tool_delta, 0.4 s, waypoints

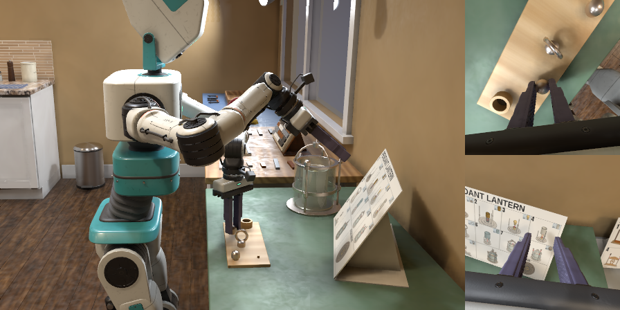R 285 340 1244, 77 64 0, 0 0 -100, 42. L 7 643 1446, 0 100 0, -72 0 -69, 24. Base. Camera 682, 0 27 96, 100 -1 0

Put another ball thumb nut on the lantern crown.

R500500500 L494437447508524457477 B500500500
